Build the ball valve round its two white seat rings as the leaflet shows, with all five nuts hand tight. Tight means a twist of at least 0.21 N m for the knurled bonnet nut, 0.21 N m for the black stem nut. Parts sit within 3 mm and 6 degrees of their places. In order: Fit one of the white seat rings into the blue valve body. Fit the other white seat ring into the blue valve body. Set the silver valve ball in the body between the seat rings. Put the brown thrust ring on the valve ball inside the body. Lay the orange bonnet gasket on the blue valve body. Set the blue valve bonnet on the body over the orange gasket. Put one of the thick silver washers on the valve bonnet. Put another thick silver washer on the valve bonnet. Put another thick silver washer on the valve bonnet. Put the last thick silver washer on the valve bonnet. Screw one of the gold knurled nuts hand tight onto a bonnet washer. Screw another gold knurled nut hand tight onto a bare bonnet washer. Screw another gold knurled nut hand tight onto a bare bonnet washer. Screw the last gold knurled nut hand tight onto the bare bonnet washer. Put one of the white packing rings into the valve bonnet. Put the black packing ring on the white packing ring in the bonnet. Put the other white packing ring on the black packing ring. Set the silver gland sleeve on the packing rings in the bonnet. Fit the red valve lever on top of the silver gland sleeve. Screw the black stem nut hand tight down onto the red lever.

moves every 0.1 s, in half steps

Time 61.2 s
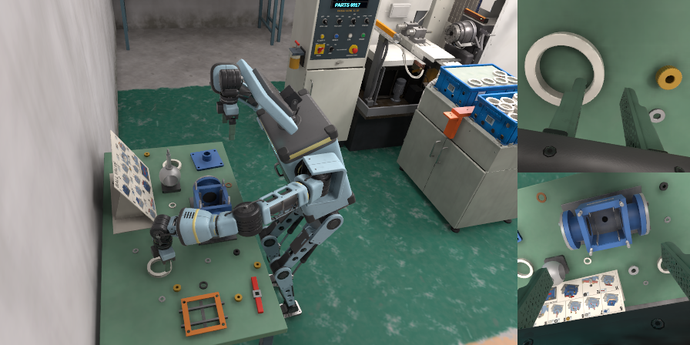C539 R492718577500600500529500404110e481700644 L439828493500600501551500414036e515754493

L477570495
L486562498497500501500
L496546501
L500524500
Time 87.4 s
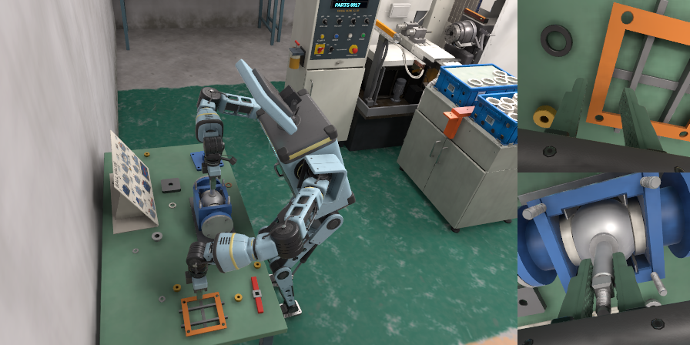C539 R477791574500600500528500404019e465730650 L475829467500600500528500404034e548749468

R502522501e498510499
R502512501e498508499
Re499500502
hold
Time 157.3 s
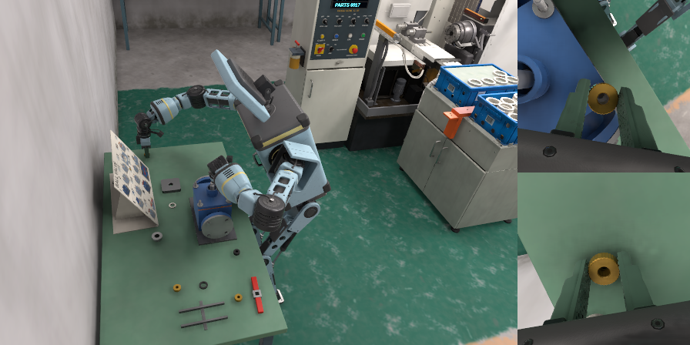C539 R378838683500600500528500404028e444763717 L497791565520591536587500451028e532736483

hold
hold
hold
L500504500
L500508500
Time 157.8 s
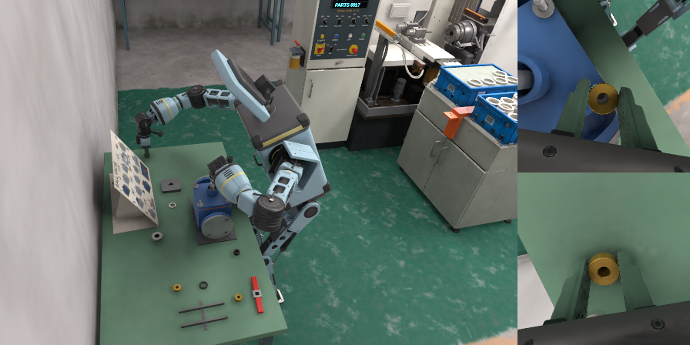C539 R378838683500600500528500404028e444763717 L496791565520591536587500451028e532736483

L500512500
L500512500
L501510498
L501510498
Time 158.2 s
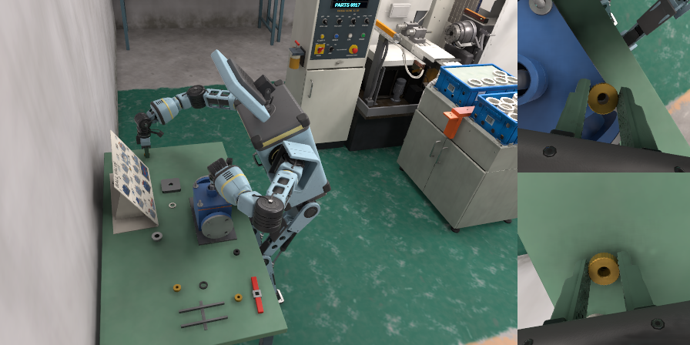C539 R378838683500600500528500404028e444763717 L496794565520591536587500451028e531737483

L500512500
L500514500
L500512500
L500510500
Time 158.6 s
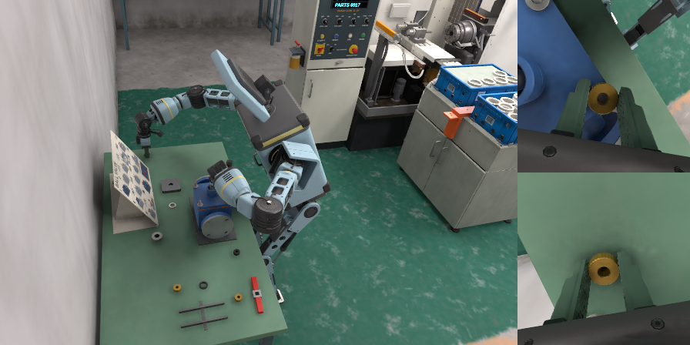C539 R378838683500600500528500404028e444763717 L496796565520591536587500451028e531738483

L501510498
L501508498
hold
hold
L501500498
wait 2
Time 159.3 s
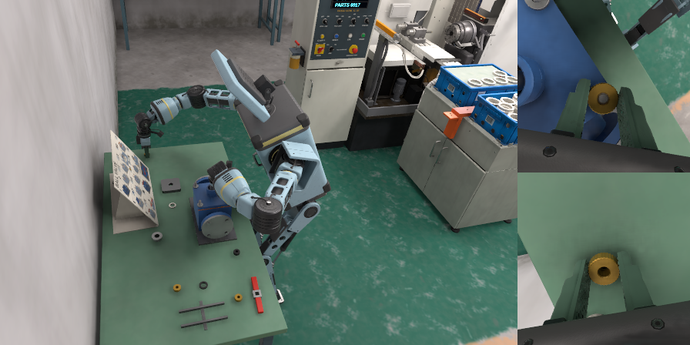C539 R378838683500600500528500404028e444763717 L496797565520591536587500451028e531739483

hold
L500500500
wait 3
L500500500500500500510
hold
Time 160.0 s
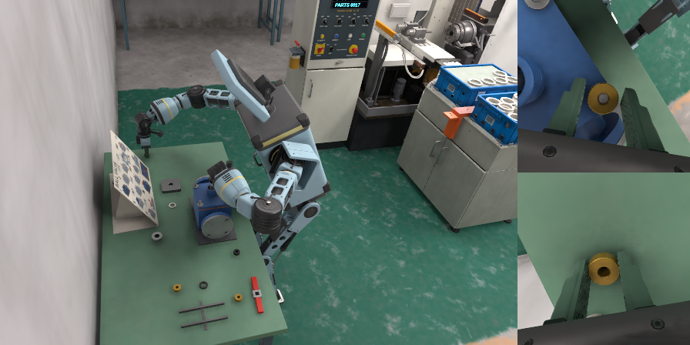C539 R378838683500600500528500404028e444763717 L496797565520591536587500451038e531739483

hold
L499502497492500504500
L499506496485500508500
L499504497477500512500
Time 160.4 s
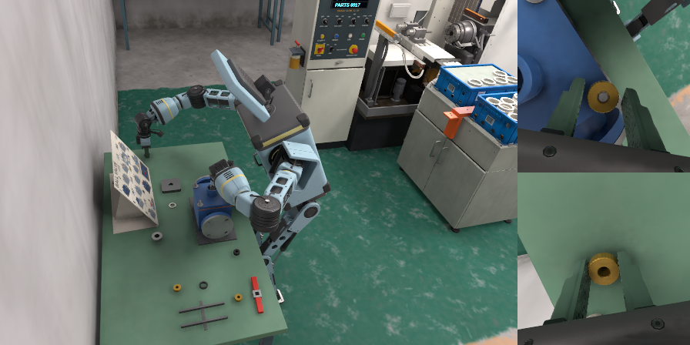C539 R378838683500600500528500404028e444763717 L496798565516594529587500451038e529737483

L499502497472500514500
L496500499474500515500
L496500499485500508500
hold
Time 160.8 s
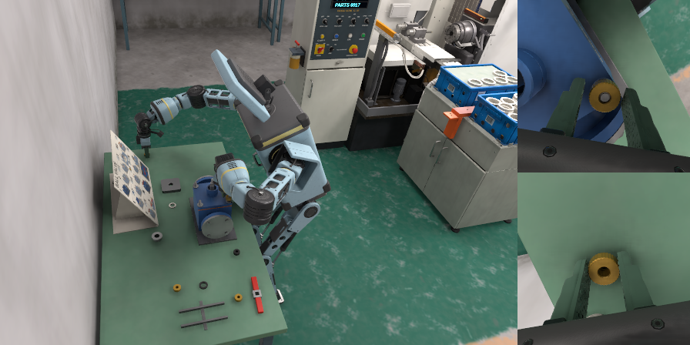C539 R378838683500600500528500404028e444763717 L495798565508599515587500451038e523733487

hold
hold
hold
L501500498
R497500495 L497500495 B499499500
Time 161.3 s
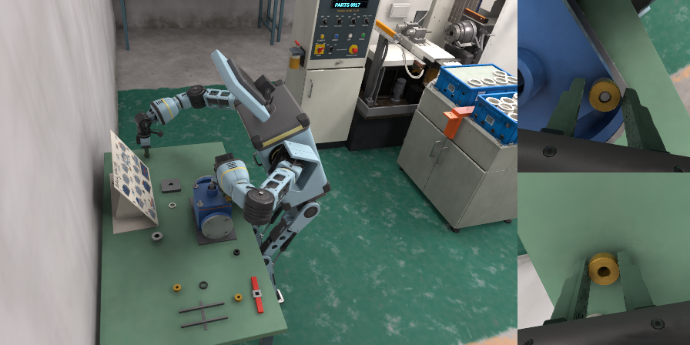C539 R378838683500600500528500404028e444763717 L495798564508599515587500451038e523733487

R495500490 L496500492 B497497500
R493500487 L493500487 B494495500
R492500487 L492500485 B493493500
R491500482 L491500482 B492491500
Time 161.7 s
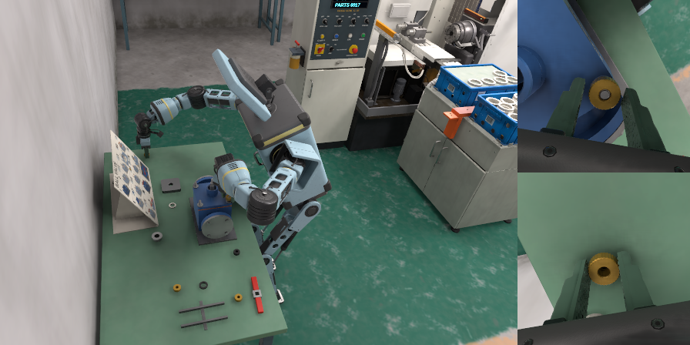C539 R378838683500600500528500404028e444763717 L496798564509599515587500451038e527734488

R488500477 L488500479 B491491500
R486500477 L486500477 B490490500
R487500475 L487500475 B489490501
R487500475 L487500475 B489490501
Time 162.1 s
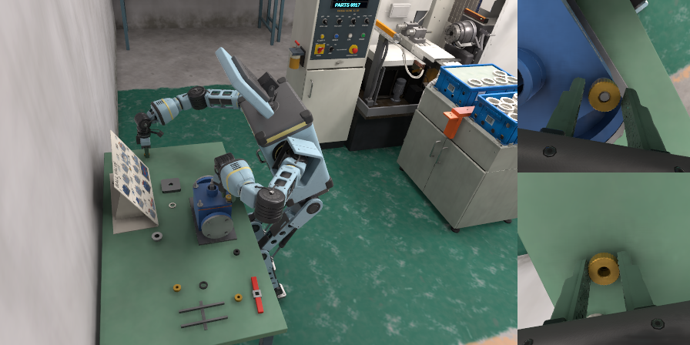C539 R378838683500600500528500404028e445764716 L496798564509599515587500451038e533735492

R486500477 L488500477 B490490500
R486500477 L488500477 B491491500
R489500482 L488500479 B492492500
R493498483 L491500482 B493493500
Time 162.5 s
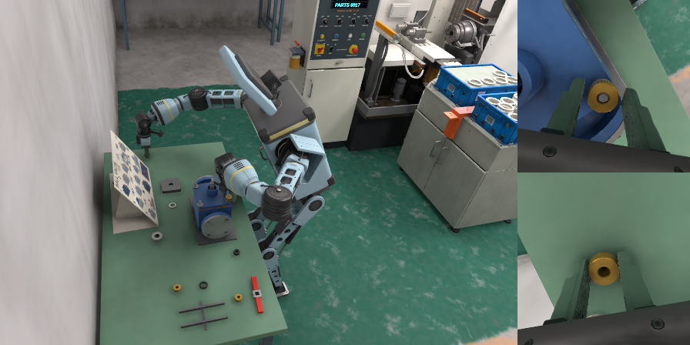C539 R378838683501600500528500404028e446765714 L496798565509599515587500451038e539736496

R493498487 L493500487 B495495500
R494500492 L496500492 B497497500
hold
hold
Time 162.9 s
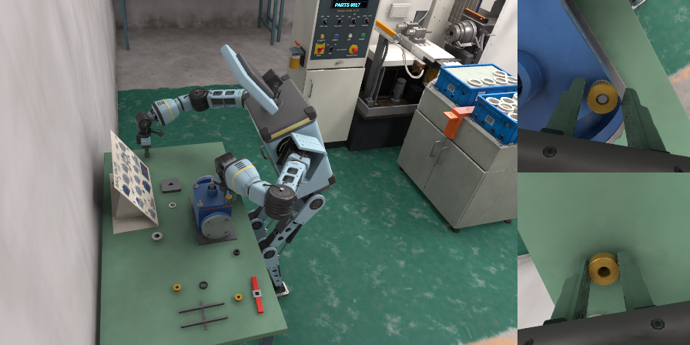C539 R378838683500600500528500404028e447765713 L496798565509599515587500451038e541737498

hold
hold
hold
R500500500 L498500499492500506500
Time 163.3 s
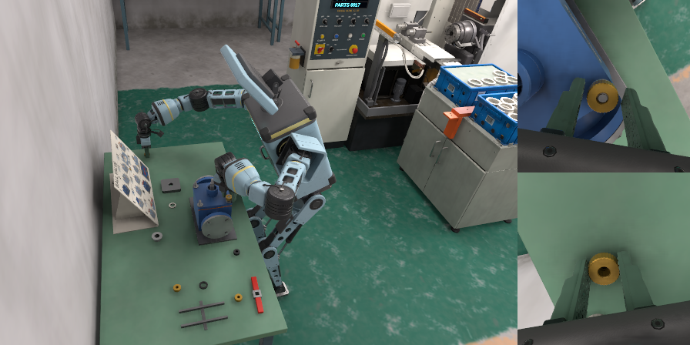C539 R378838683500600500528500404028e447765713 L496798565508599514587500452038e541737497

L499500497482500509500
L499500497480500510500
L498500499482500509500
L500500500489500507500
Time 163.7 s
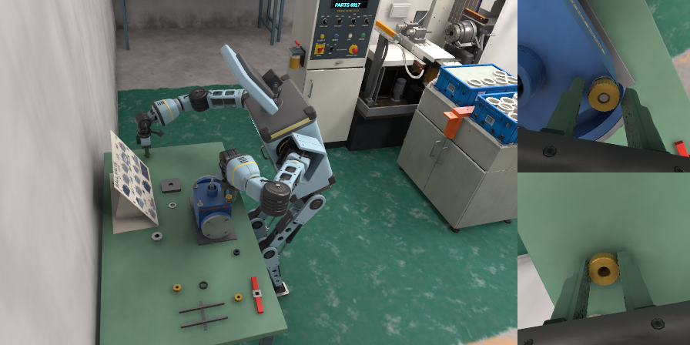C539 R378838683500600500528500404028e447765713 L496798564501600501587500451038e537734499

hold
hold
hold
L500500500500530500486
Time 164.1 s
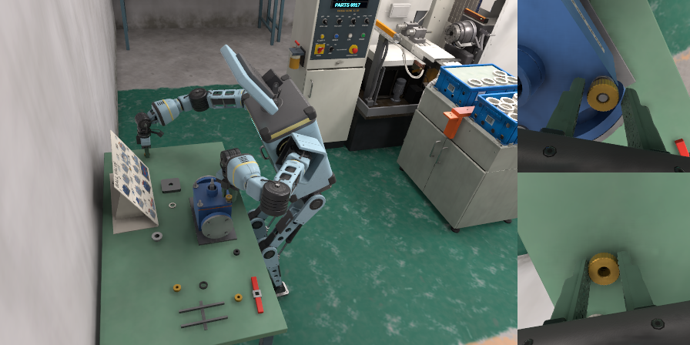C539 R378838683500600500528500404028e447765713 L496798564500600500586500449038e537734499

L500502500500564500500
L500502500500586500500e500502500
L500502500500596500500
L500502500500602500500
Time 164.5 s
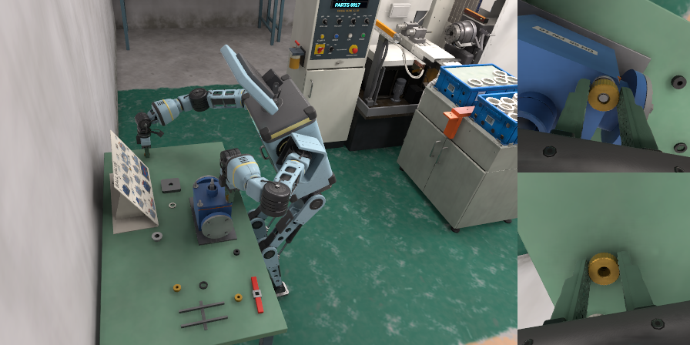C539 R378838683500600500528500404028e447765713 L496798564500600500536500407029e537735499

L500502500498604499494e498502499
L500502500498604499500
L500502500500602500500
L499502502499602502500e498504499
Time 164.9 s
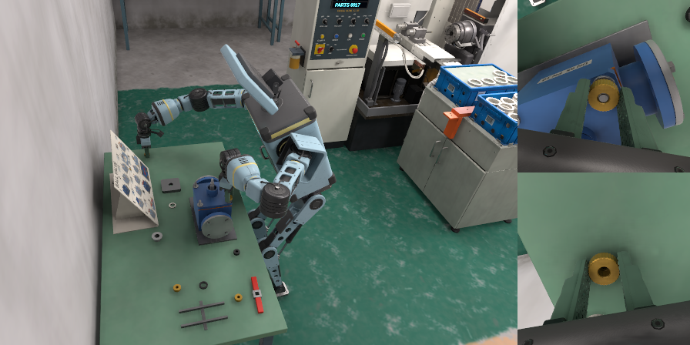C539 R378838683500600500528500404028e447765713 L496798564500600500459500409029e537736499

L499502502499604502500
L499502502500604500500
L499502502500604500500e498502499
L501502503500604500500
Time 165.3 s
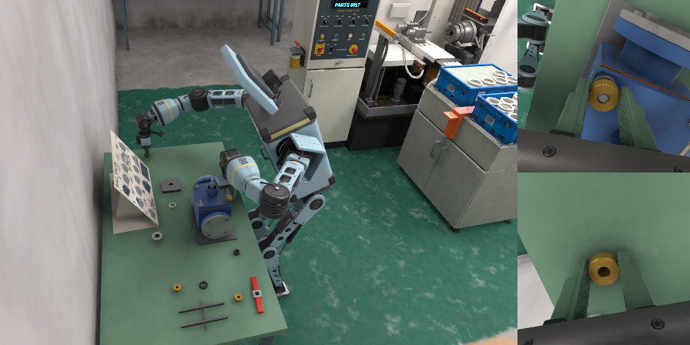C539 R378838683500600500528500404028e447765713 L496798564500600500406500466029e537736499

L501502503499602502500
L501502503499602502500e500502500
L501502503500604500500
L501502503500604500500
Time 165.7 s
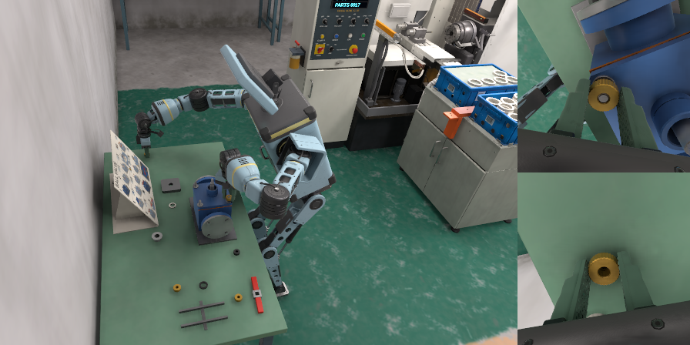C539 R378838683500600500528500404028e447765713 L495798564500600500409500542029e537737499

L501502503500604500500e501500498
L501502503500604500500
L503502503500604500500
L503502503500604500500
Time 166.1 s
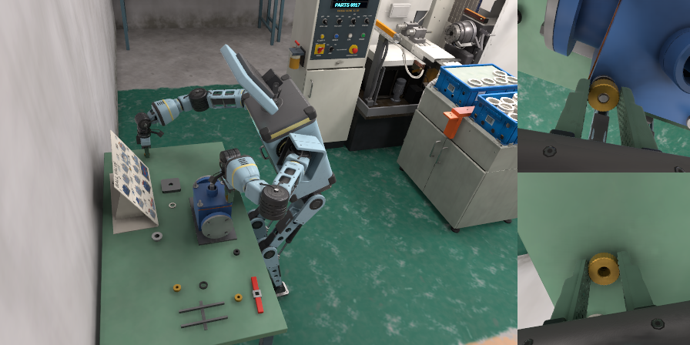C539 R378838683500600500528500404028e447765713 L495798564500600500466500594029e537738499

L504502501500604500500e499500502
L504502501500602500500
L504502501500602500500
L504502501500604500500
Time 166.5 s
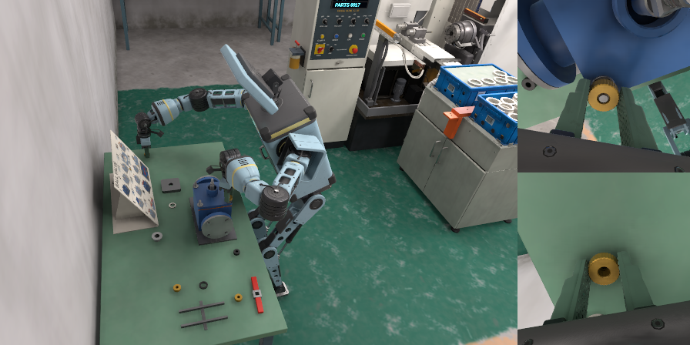C539 R378838683500600500528500404028e447765713 L495798564500600500543500590029e537739499

L502502501500594500510e501504498
L502502501500536500509
L502500501500472500500
L500498500500430500500
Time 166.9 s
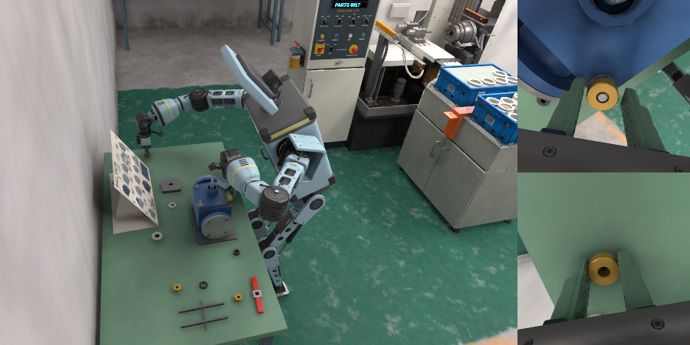C539 R378838683500600500528500404028e447765714 L496798564500600500552500585038e537739498

L500500500500408500500e499494502
L500500500500400500500
L500500500500398500500
L500502500501396498500e500492500
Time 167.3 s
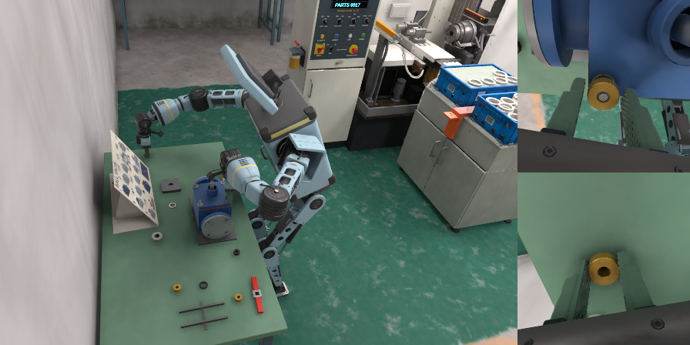C539 R378838683500600500528500404028e447765713 L496798564500600500479500598038e537739499

L500500500501398498500
L500498500500398500500
L500500500500398500500
L500500500500398500500e500494500
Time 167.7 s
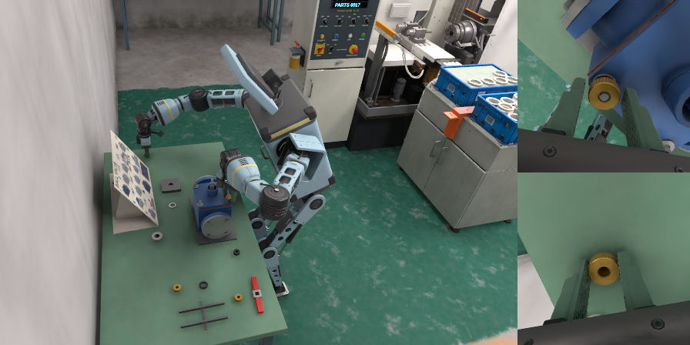C539 R378838683500600500528500404028e447765713 L496798564500600500416500554038e537738499

L500500500500398500500
L500500500500398500500
L500500500501398498500e500492500
L500500500501398498500
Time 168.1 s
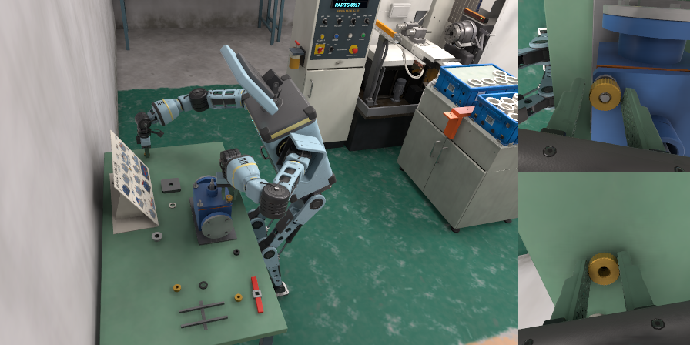C539 R378838683500600500528500404028e447765713 L496798564500600500402500479038e537737499

L500500500500398500500
L500502500500398500500
L500500500500398500500e501494498
L500500500502398501500
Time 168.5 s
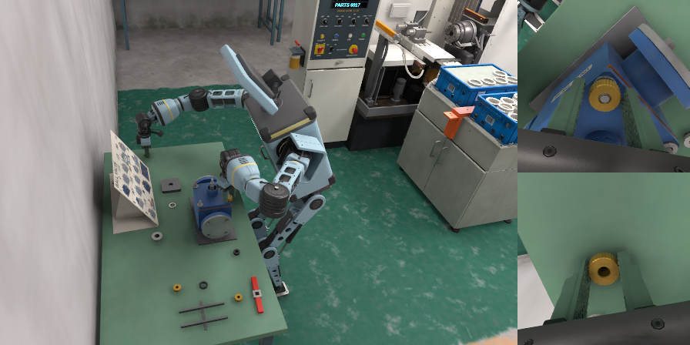C539 R378838683500600500528500404028e447765713 L496798564500600500445500416038e537736499

L500500500502398501500
L500500500501398498500e497494501
L500500500501398498500
L500500500500398500500e504490501
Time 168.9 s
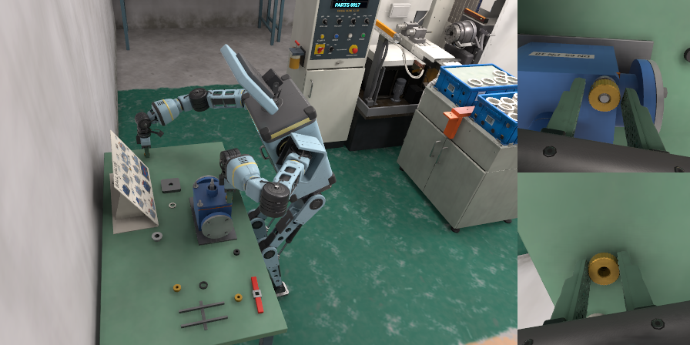C539 R378838683500600500528500404028e447765713 L496798564500600500520500402038e537735499

L500500500500398500500
L500498500500398500500
L500500500500398500500
L500500500502398501500e504492501
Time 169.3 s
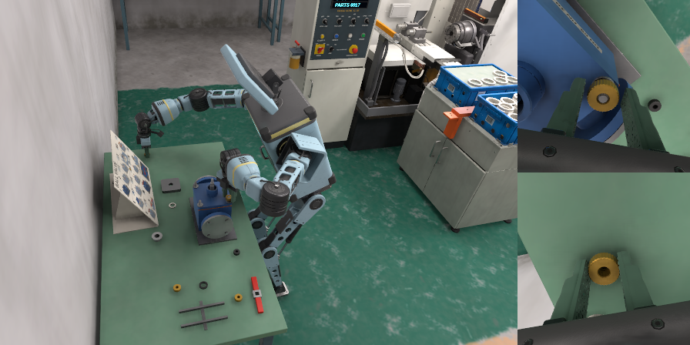C539 R378838683500600500528500404028e447765713 L496798564500600500583500445038e537735499

L500500500502398501500
L500500500501398498500
L500500500501404498500
L500500500500440500500
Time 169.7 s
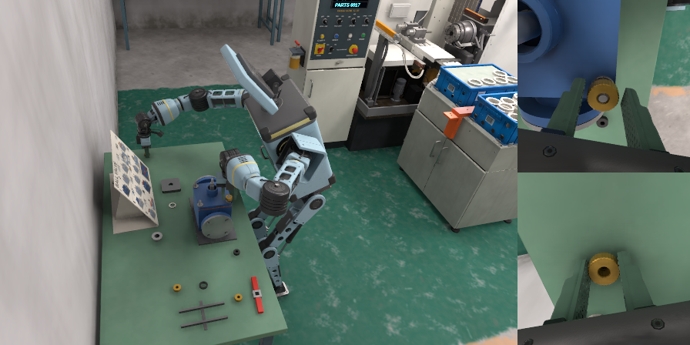C539 R378838683500600500528500404028e447765713 L496798564500600500600500508038e537734499

hold
hold
hold
L500500500500524500487e503496499
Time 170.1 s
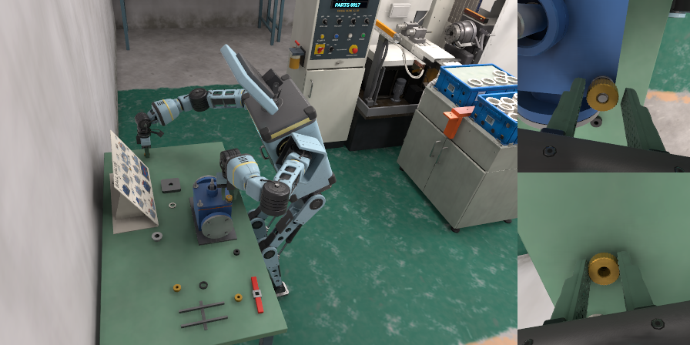C539 R378838683500600500528500404028e447765713 L496798564500600500599500514038e537734499

L500500500500550500500
L500500500500574500500
L502500501500592500500e499498502
L502500501500600500500
